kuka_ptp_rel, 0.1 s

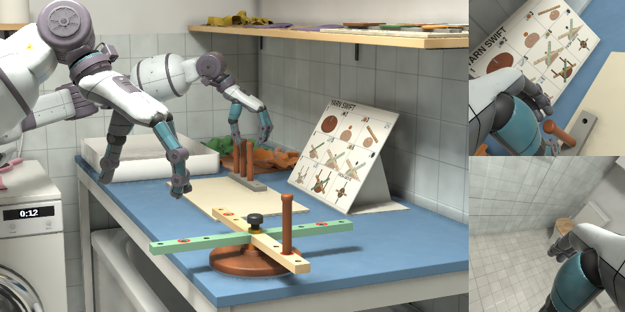R joints 133 84 -64 104 72 -97 43, 640 -609 291, 0 0 -100, 87 -49 0, 119, tips 21 -14 152, 30 130 154, 6 130 155. L joints 132 73 -81 85 89 -67 2, 811 562 152, 0 1 -100, -98 17 0, 42, tips 21 -27 153, 34 -89 155, 9 -89 155. Torso joints 286. Camera 795 -1773 547, -1 98 -19, 100 1 -1

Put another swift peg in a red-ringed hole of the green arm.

L: PTP_REL {A1 -1.39, A2 0.27, A3 -0.05, A4 0.27, A5 -0.25, A6 1.40, A7 0.00}
L: GRIP(42.0)
